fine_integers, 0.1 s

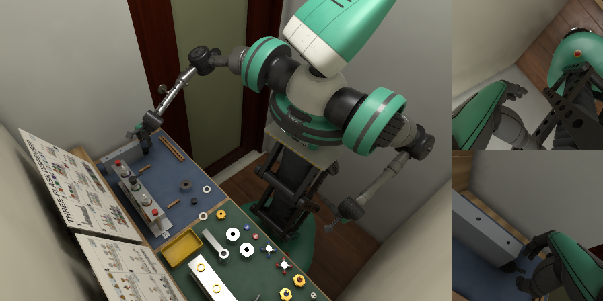R 396 -536 916, -1 1 -100, 1 -100 -1, 38, tips 15 20 124, 23 73 125, 7 73 125, -10 40 66, -21 39 59. L 26 209 834, -37 -74 -56, 25 -66 71, 96, tips 15 12 123, 21 -106 124, 4 -106 125, -13 -107 122, -28 -104 102. Base. Camera 725 335 1846, -45 -48 -76, -72 69 0
39572,-53638,91640,-31357,-138,88,3808,1482,2013,12419,2335,7299,12516,664,7344,12524,-1000,4009,6567,-2140,3906,5919,2570,20908,83355,22215,916,-5636,9600,1505,1197,12309,2111,-10565,12424,397,-10619,12530,-1256,-10691,12154,-2816,-10436,10223,0,0,0

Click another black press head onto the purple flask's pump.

40702,-53615,88908,-31472,-292,5,3072,1482,2513,12419,2335,6899,12516,664,6844,12524,-1010,3998,6508,-2109,3906,5918,2582,20909,83357,22215,919,-5642,9600,1504,1197,12309,2112,-10565,12424,397,-10618,12530,-1257,-10691,12154,-2817,-10436,10223,6,13,-1
